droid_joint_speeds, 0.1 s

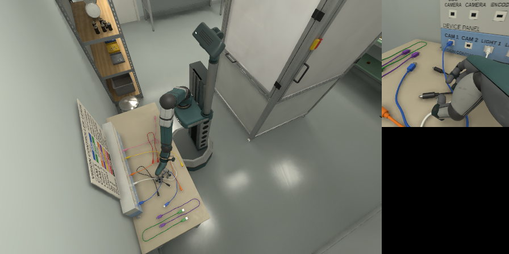R joints -49 46 117 -36 55, 416 471 35, -10 65 -76, 99 15 0, 17, tips 17 24 106, 17 69 108, 6 43 74. Torso joints 621. Base. Camera 412 863 1283, -24 -48 -84, -90 43 1

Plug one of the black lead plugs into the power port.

[-0.10, 0.20, -0.22, -0.05, -0.10, 0.84, 0.001, 0.022, 0.000, 0.004, -0.009, 0.000, 0.000, 0.000, 0.000, -0.001, 0.000, 0.000, 0.00]
